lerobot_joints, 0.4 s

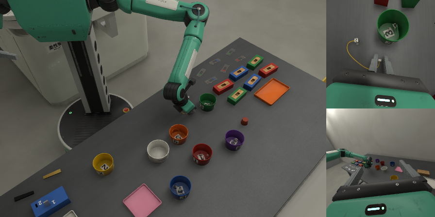R joints 41 25 -17 119 -90 63 -21, 548 -54 414, 23 97 -7, 97 -23 1, 110. L joints 55 76 -79 99 -118 93 149, 436 600 19, -25 42 -87, 85 52 0, 17. Torso joints 694. Camera 1259 443 1010, -65 2 -76, 5 100 -1
{"right_j1.pos": 41.0, "right_j2.pos": 24.5, "right_j3.pos": -16.5, "right_j4.pos": 118.9, "right_j5.pos": -90.2, "right_j6.pos": 63.0, "right_j7.pos": -20.7, "right_grip.pos": 100, "left_j1.pos": 54.8, "left_j2.pos": 76.5, "left_j3.pos": -78.9, "left_j4.pos": 99.2, "left_j5.pos": -118.4, "left_j6.pos": 93.0, "left_j7.pos": 148.6, "left_grip.pos": 15, "t1.pos": 694.2}

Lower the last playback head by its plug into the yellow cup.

{"right_j1.pos": 41.0, "right_j2.pos": 24.5, "right_j3.pos": -16.5, "right_j4.pos": 118.9, "right_j5.pos": -90.2, "right_j6.pos": 63.0, "right_j7.pos": -20.7, "right_grip.pos": 100, "left_j1.pos": 54.4, "left_j2.pos": 76.8, "left_j3.pos": -78.9, "left_j4.pos": 99.3, "left_j5.pos": -118.4, "left_j6.pos": 92.1, "left_j7.pos": 148.2, "left_grip.pos": 0, "t1.pos": 694.2}
